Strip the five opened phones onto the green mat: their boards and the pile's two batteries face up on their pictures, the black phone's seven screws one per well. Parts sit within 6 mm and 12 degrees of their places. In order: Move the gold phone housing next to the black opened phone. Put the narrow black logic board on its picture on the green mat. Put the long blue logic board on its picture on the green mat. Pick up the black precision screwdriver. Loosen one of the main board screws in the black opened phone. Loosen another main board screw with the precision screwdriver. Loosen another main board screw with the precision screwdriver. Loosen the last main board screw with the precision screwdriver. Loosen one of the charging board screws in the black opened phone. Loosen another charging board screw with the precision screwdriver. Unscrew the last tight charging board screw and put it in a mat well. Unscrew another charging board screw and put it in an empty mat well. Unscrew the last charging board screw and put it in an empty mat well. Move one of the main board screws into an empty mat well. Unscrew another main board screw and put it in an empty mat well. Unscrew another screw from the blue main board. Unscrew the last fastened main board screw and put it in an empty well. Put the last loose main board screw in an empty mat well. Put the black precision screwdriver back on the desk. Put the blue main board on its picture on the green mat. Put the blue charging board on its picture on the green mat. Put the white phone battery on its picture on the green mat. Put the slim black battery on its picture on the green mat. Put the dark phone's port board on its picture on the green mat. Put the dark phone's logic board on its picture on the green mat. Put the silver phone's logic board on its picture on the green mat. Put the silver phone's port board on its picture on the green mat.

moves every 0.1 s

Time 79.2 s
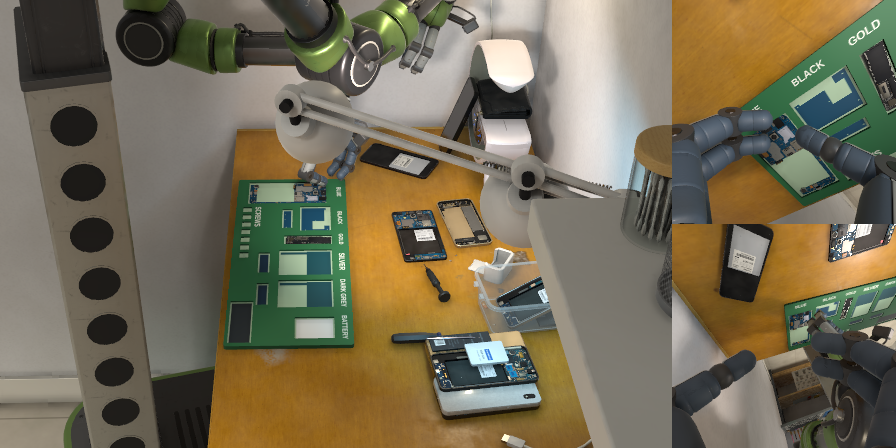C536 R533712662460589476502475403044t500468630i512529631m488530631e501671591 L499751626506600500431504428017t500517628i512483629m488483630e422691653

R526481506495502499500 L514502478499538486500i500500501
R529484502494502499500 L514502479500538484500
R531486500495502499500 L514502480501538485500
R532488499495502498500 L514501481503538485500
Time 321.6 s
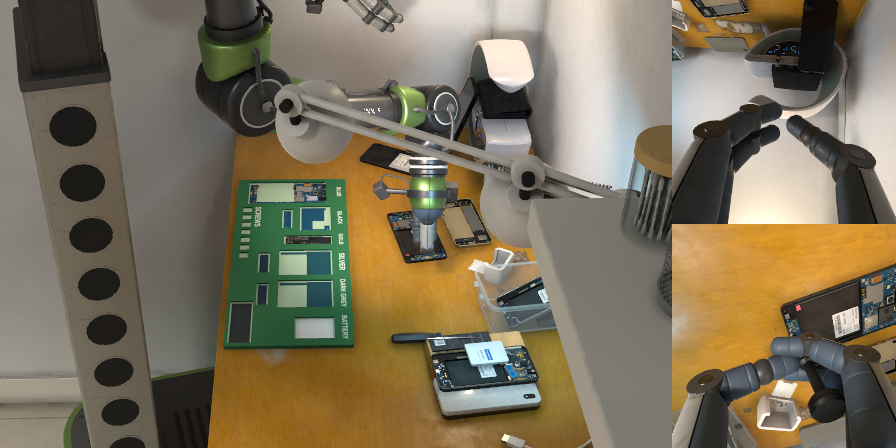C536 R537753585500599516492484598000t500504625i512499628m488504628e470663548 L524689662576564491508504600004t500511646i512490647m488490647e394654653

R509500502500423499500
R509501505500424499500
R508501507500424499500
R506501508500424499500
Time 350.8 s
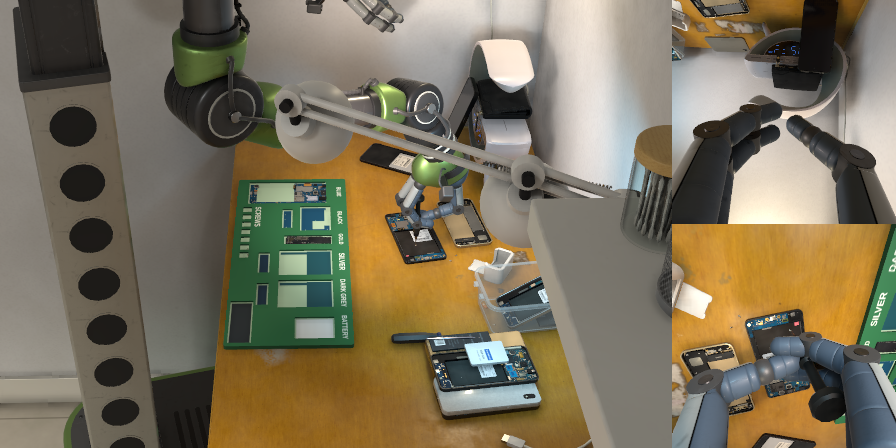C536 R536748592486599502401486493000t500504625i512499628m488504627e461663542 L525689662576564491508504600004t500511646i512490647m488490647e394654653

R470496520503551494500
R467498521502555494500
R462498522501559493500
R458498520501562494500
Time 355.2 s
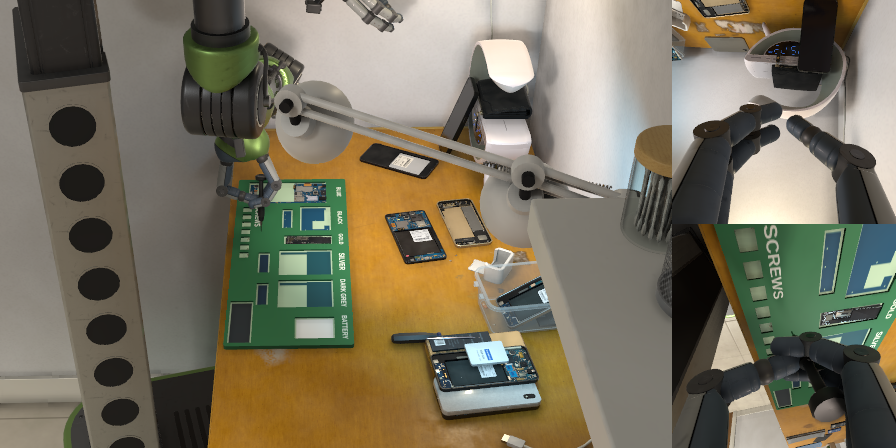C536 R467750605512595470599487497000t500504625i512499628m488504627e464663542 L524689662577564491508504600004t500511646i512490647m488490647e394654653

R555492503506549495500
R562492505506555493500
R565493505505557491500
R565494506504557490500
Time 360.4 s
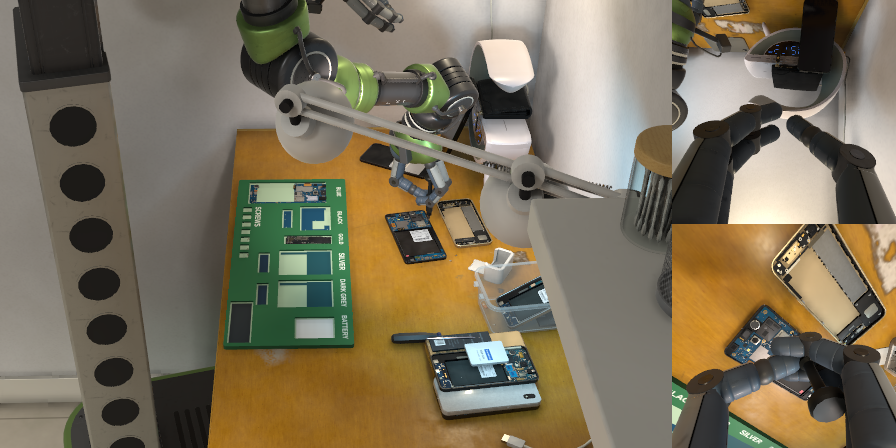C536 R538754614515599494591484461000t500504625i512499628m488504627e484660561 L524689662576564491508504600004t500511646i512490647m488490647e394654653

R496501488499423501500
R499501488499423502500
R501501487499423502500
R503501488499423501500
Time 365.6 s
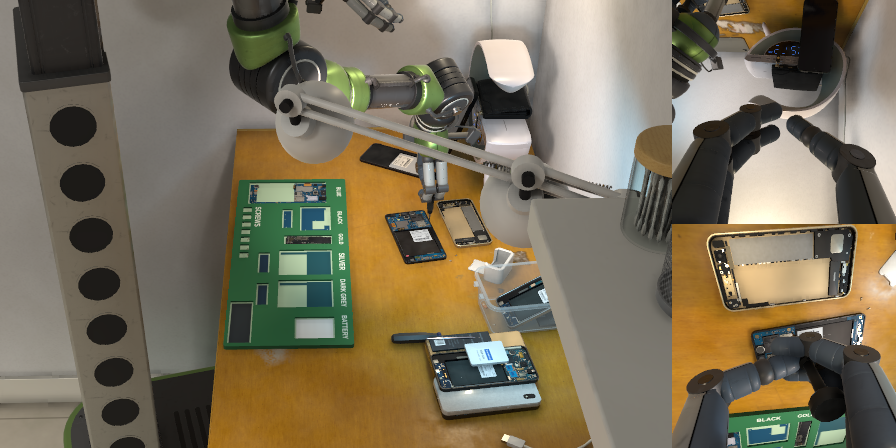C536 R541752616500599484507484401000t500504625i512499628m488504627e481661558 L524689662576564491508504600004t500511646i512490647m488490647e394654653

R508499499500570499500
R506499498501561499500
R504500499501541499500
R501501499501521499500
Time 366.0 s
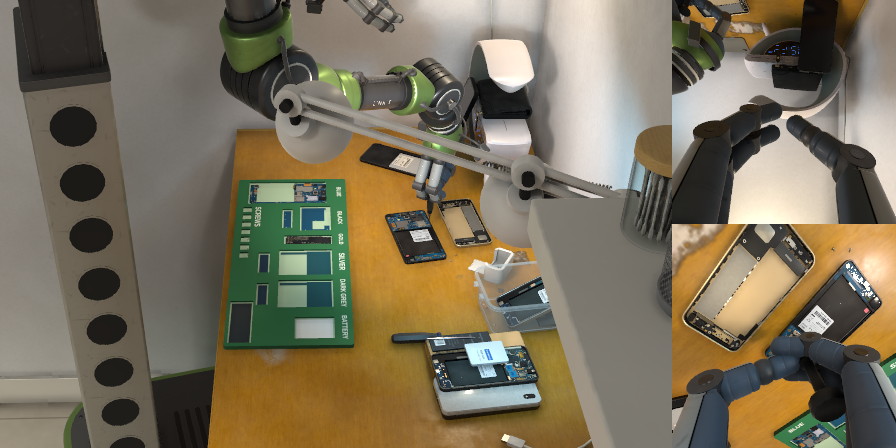C536 R543752616492599488446485417000t500504625i512499628m488504627e478662556 L524689662576564491508504600004t500511646i512490647m488490647e394654653

R500502500
hold
hold
hold
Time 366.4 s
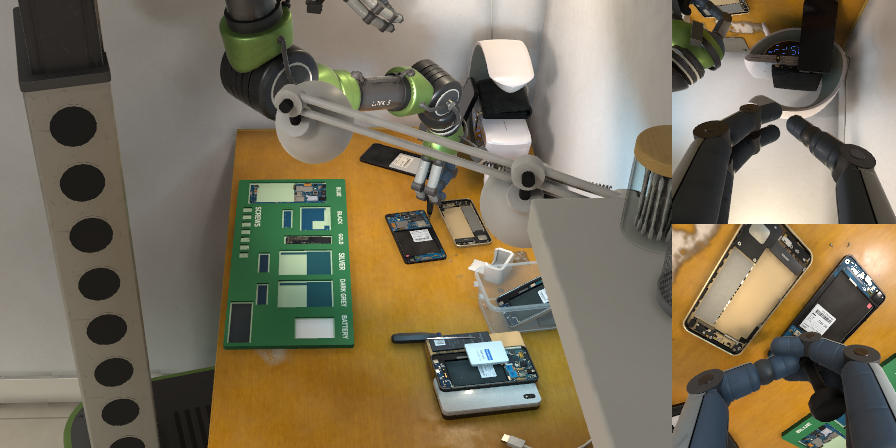C536 R543753616491599488443485419000t500504625i512499628m488504627e478662556 L525689662576564491508504600004t500511646i512490647m488490647e394654653

R499500499
R499501499
R499502499
R499503500
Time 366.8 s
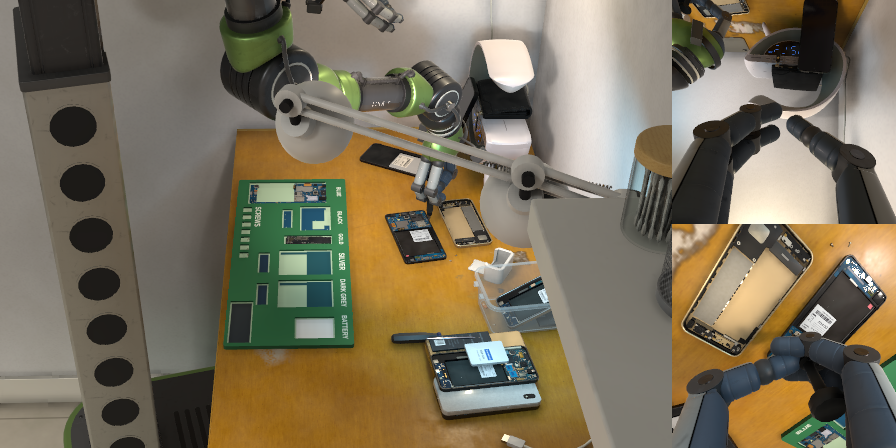C536 R543753616492599488444485419000t500504625i512499628m488504627e478661556 L524689662576564491508504600004t500511646i512490647m488490647e394654653

hold
hold
hold
hold
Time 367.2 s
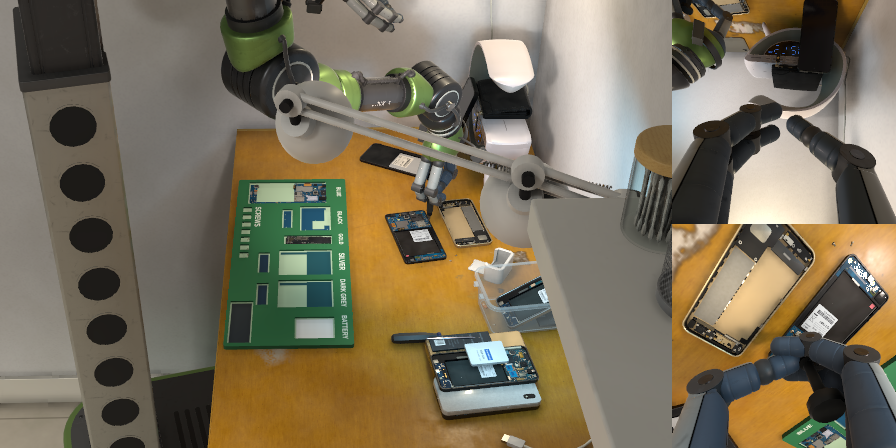C536 R544753616492599488444486419000t500504625i512499628m488504627e478661556 L524689662576564491508504600004t500511646i512490647m488490647e394654653

R496501500500480500500
R494501502500460500500
R491501503500442500500
R490501502500432500500
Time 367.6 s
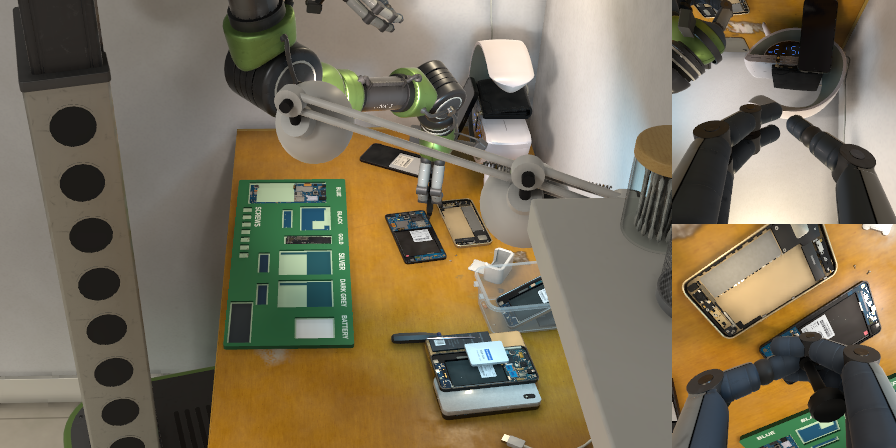C536 R542754616498599485484485402000t500504625i512499628m488504627e479661557 L524689662576564491508504600004t500511646i512490647m488490647e394654653

R489501500500427501500
R488501498501424501500
R488501495501423501500
R489501492501423501500
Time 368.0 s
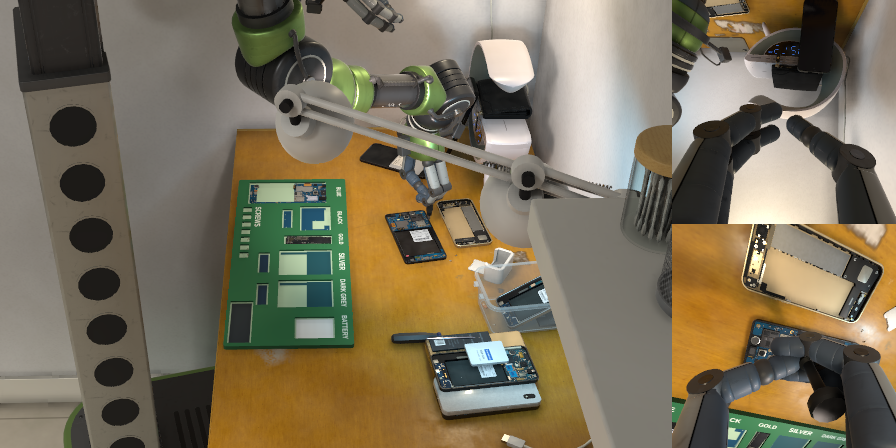C536 R539754616511599488565484426000t500504625i512499628m488504627e483660559 L524689662576564491508504600004t500511646i512490647m488490647e394654653

R492501490500423502500
R494501489499423502500
R496501488499423502500
R498501488499423501500
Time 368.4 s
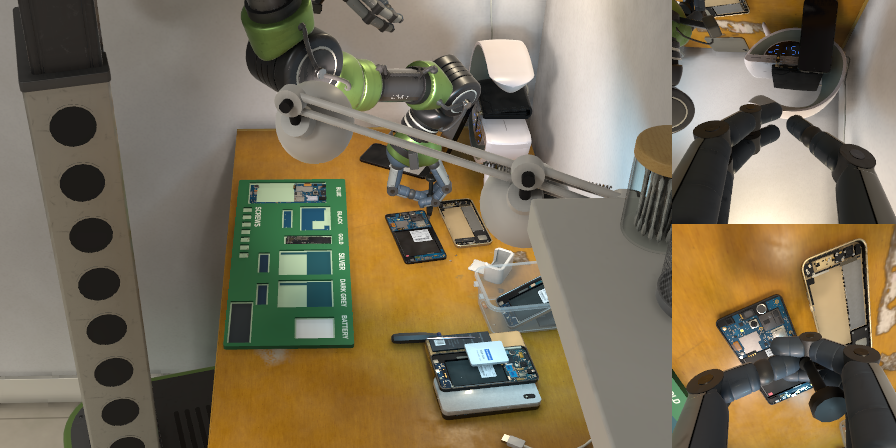C536 R538754613516599501599484504000t500504625i512499628m488504627e486659563 L524689662576564491508504600004t500511646i512490647m488490647e394654653

R500501488499423501500
R503501488499423501500
R505501489499423501500
R507501491499423501500
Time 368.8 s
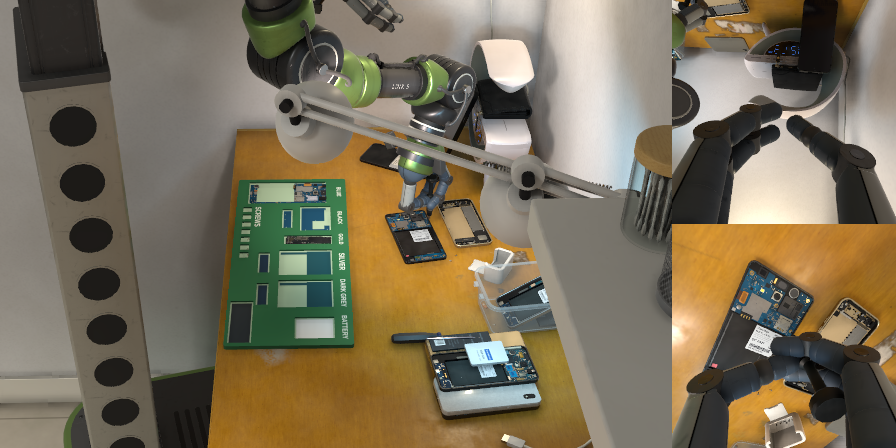C536 R539754610510599513559484579000t500504625i512499628m488504627e486659564 L524689662576564491508504600004t500511646i512490647m488490647e394654653

R508501494498423500500
R510501496498423500500
R510501499498423500500
R510501500499423500500
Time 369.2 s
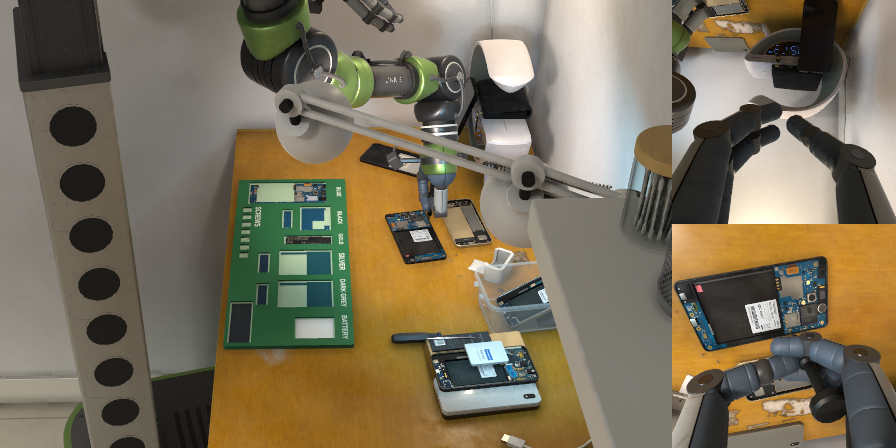C536 R542754609496599515475484596000t500504625i512499628m488504627e484659563 L524689662576564491508504600004t500511646i512490647m488490647e394654653

R509501502499423499500
R508501504500423499500
R506501507500422499500
R504501509500422499500
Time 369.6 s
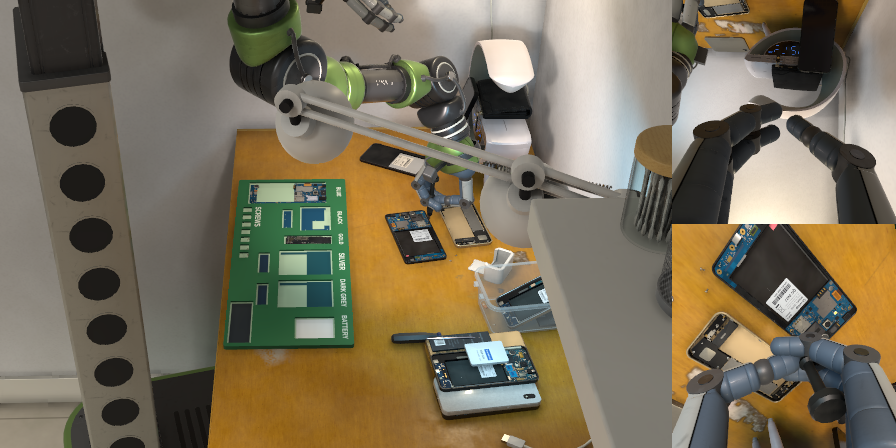C536 R545754611485599507410483540000t500504625i512499628m488504627e481660560 L524689662576564491508504600004t500511646i512490647m488490647e394654653

R501501509500425498500
R500501509500431498500
R498501507501439498500
R499501505501458499500
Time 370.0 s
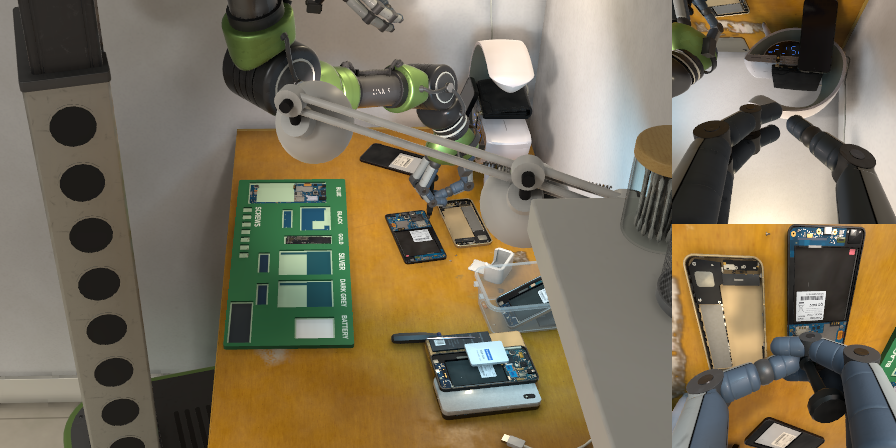C536 R545753614485599494408484464000t500504625i512499628m488504627e479661558 L524689662576564491508504600004t500511646i512490647m488490647e394654653

R498500501501477499500
R498499499
R497497498
R498496499
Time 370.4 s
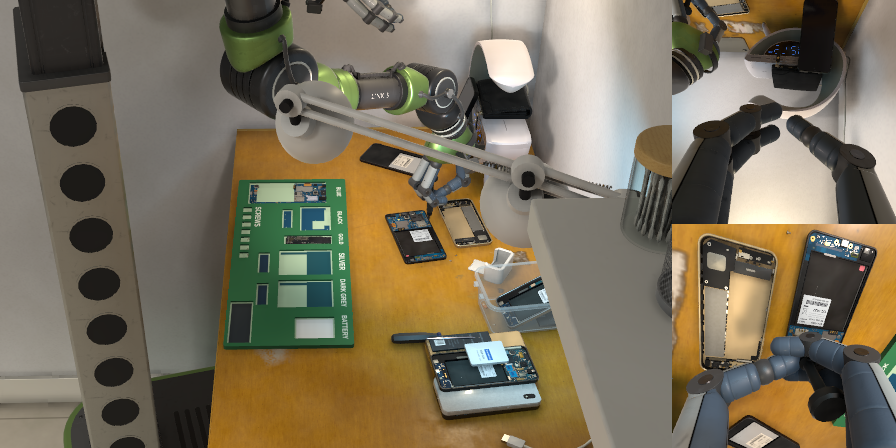C536 R544753614487599493413485453000t500504625i512499628m488504627e478661557 L525689662576564491508504600004t500511646i512490647m488490647e394654653

R499495499
R500496500
hold
hold
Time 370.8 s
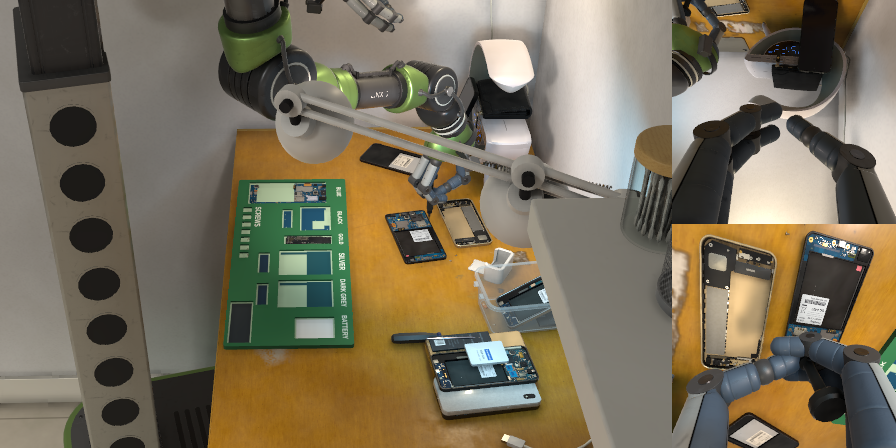C536 R545752614487599493413485453000t500504625i512499628m488504627e477662556 L524689662576564491508504600004t500511646i512490647m488490647e394654653

hold
hold
R500499497500520500500
R500499494500540500500
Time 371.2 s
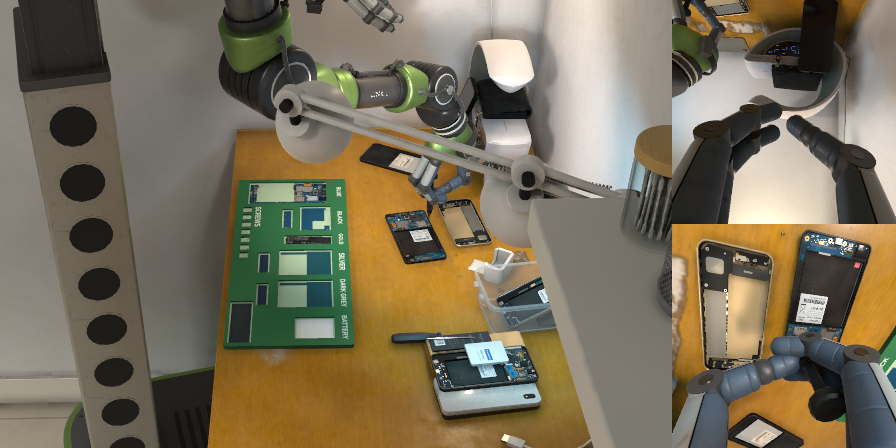C536 R545752614486599495409485462000t500504625i512499628m488504627e477662556 L524689662576564491508504600004t500511646i512490647m488490647e394654653

R500499491500558500500
R499499490500567500500
R498499490500573499500
R497499491499576499500
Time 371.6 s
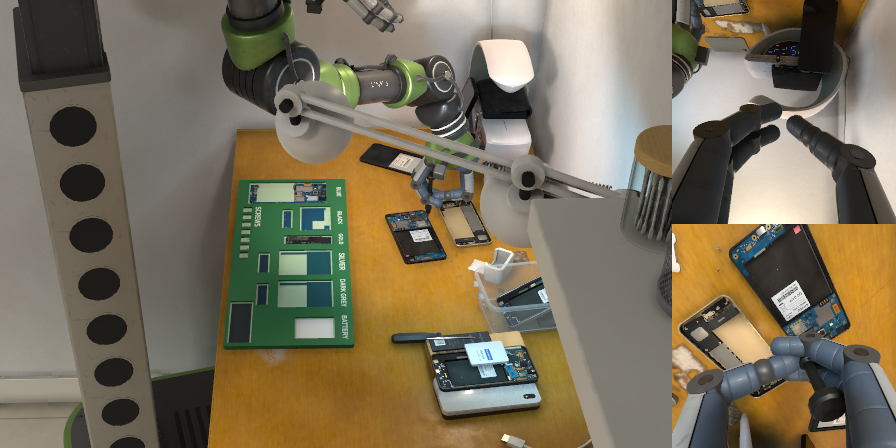C536 R544752611486599507409484537000t500504625i512499628m488504627e478661558 L524689662576564491508504600004t500511646i512490647m488490647e394654653

R495499492499576499500
R493499494499576500500
R490499495500576500500
R490499497500576500500
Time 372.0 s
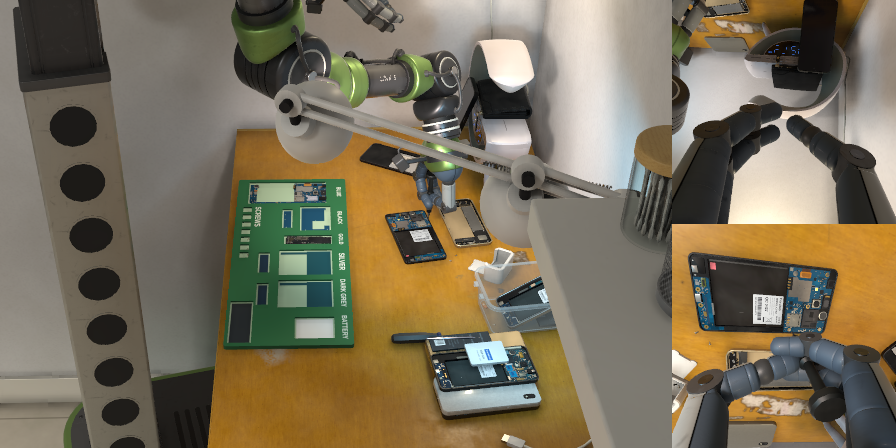C536 R542752609496599515472484595000t500504625i512499628m488504627e482660562 L525689662576564491508504600004t500511646i512490647m488490647e394654653

R489500499499576500500
R490499501499576501500
R490499503500576501500
R491499504500576501500
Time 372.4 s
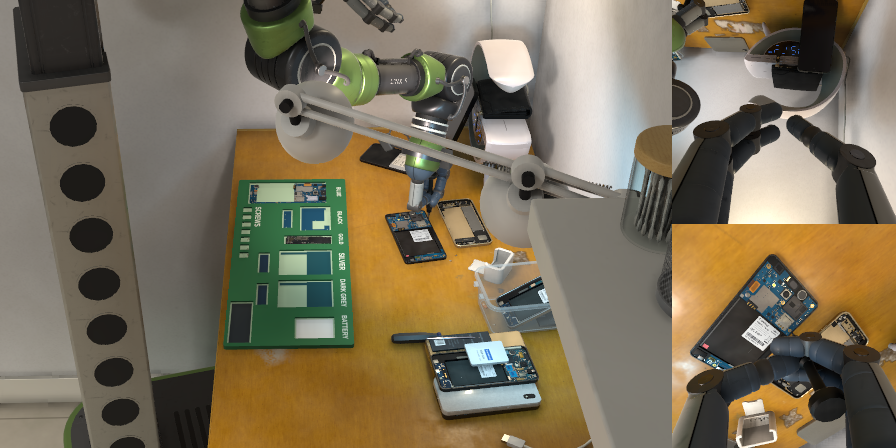C536 R539752610509599512556485581000t500504625i512499628m488504627e486659564 L525689662576564491508504600004t500511646i512490647m488490647e394654653

R493499506500576500500
R495499508500576500500
R497499509500577500500
R498500509501577501500
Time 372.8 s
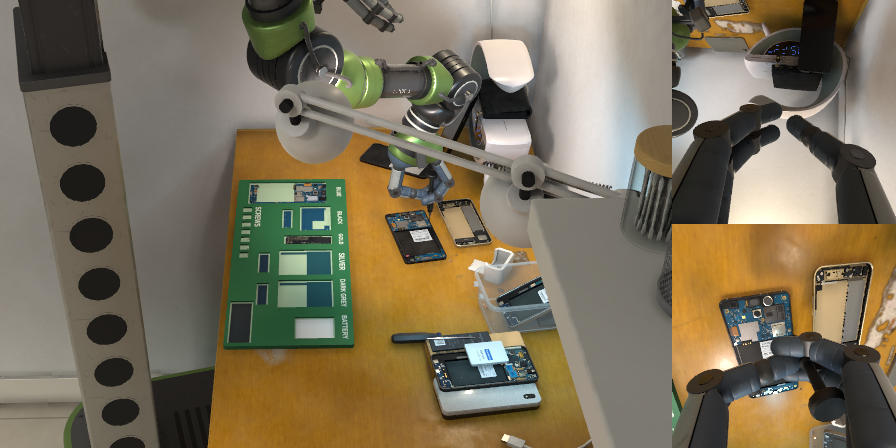C536 R538752613516599500599484507000t500504625i512499628m488504627e486659563 L524689662576564491508504600004t500511646i512490647m488490647e394654653

R500499509501576501500
R503499508501576501500
R505499507501576500500
R506500505500576500500
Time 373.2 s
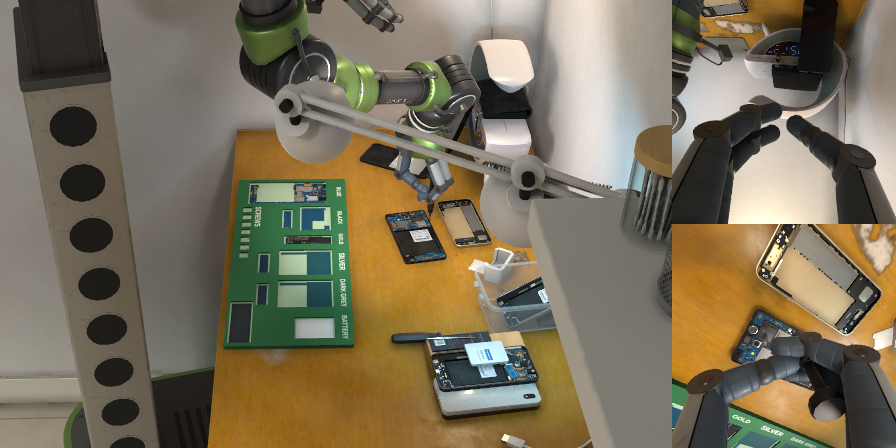C536 R539752616510599488567485427000t500504625i512499628m488504627e484660560 L524689662576564491508504600004t500511646i512490647m488490647e394654653

R507500504500576500500
R508499502501576499500
R509499500501574499500
R508499498501570499500
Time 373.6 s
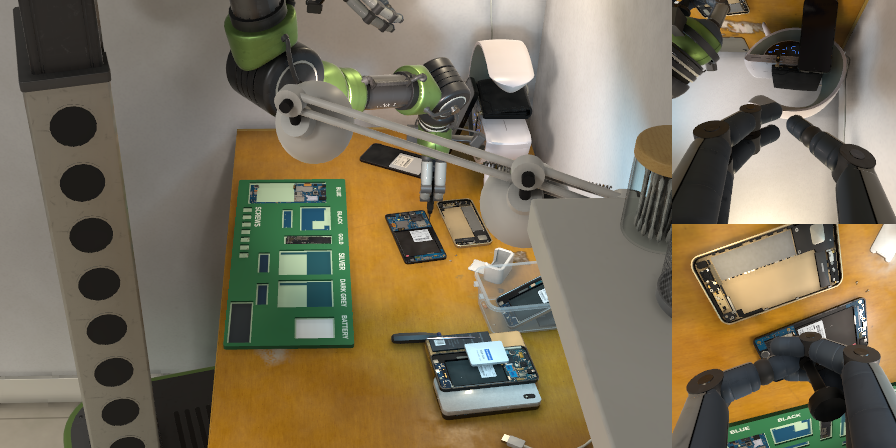C536 R542752616497599485486484402000t500504625i512499628m488504627e480661557 L525689662576564491508504600004t500511646i512490647m488490647e394654653

R507499498501561499500
R504500499501541499500
R501501499501521499500
hold
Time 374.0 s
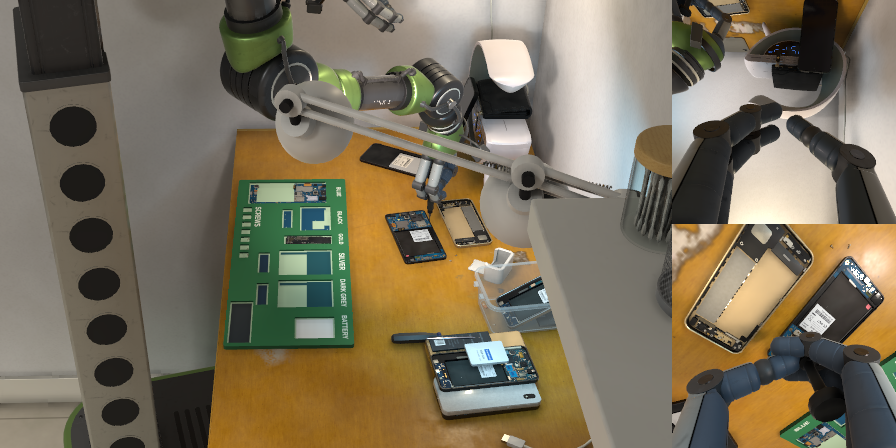C536 R543752616491599488444485418000t500504625i512499628m488504627e478662556 L524689662576564491508504600004t500511646i512490647m488490647e394654653

R499502499
hold
hold
hold
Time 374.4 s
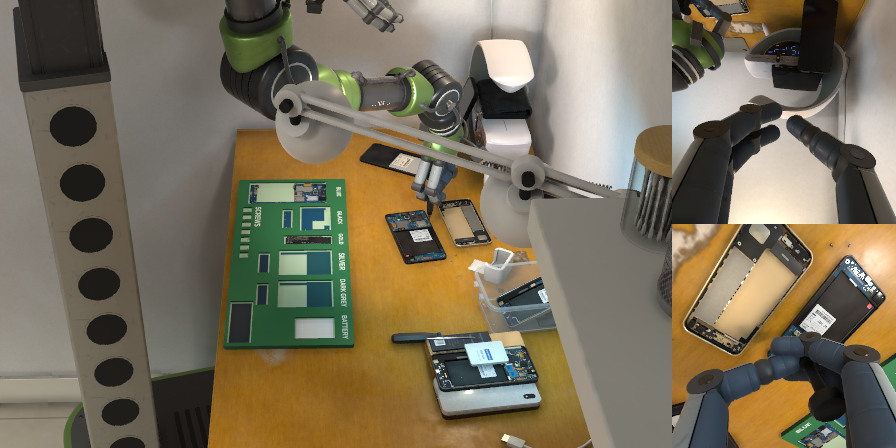C536 R543753616491599488444486419000t500504625i512499628m488504627e478662556 L525689662576564491508504600004t500511646i512490647m488490647e394654653

hold
R499500500
hold
R499502500
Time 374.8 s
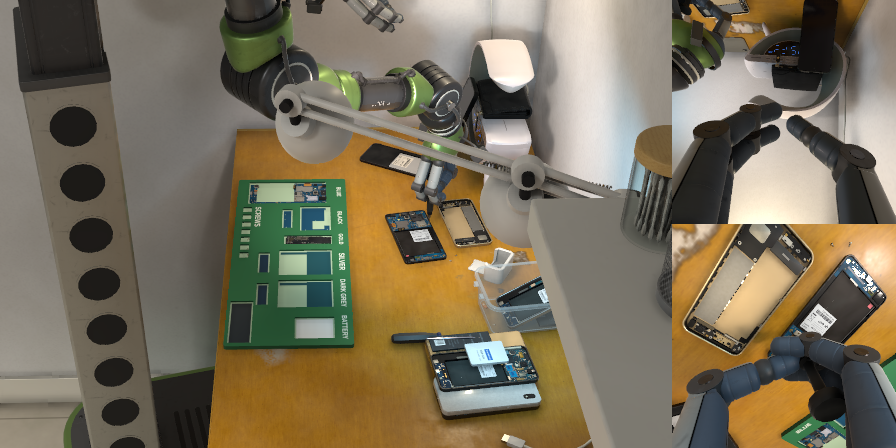C536 R543753616491599488444486419000t500504625i512499628m488504627e478661556 L524689662576564491508504600004t500511646i512490647m488490647e394654653

R500502500
R499502499
R499501499
hold
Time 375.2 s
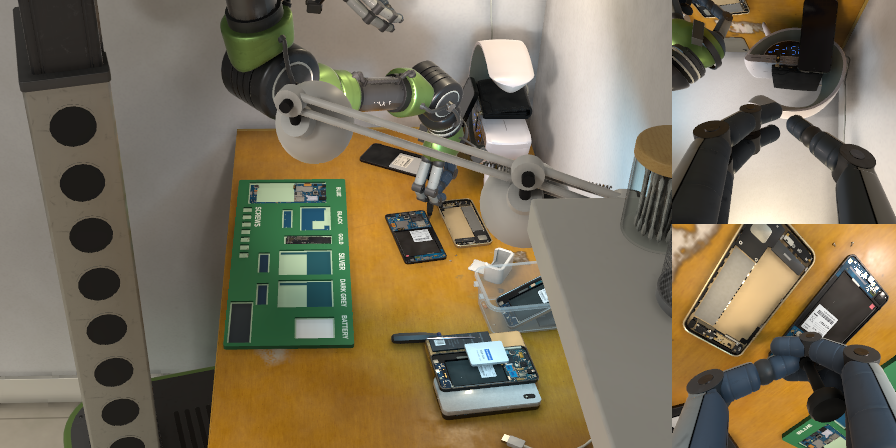C536 R544753616491599488444486419000t500504625i512499628m488504627e478661556 L524689662576564491508504600004t500511646i512490647m488490647e394654653

hold
hold
hold
hold
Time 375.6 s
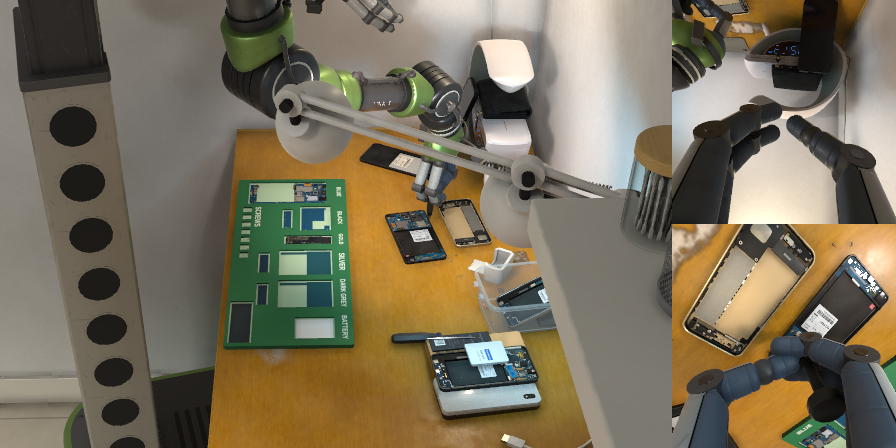C536 R544753616491599488444486419000t500504625i512499628m488504627e478661556 L524689662576564491508504600004t500511646i512490647m488490647e394654653

R498501499500497500500
R496501501500480500500
R494501503499461500500
R492501503500444500500
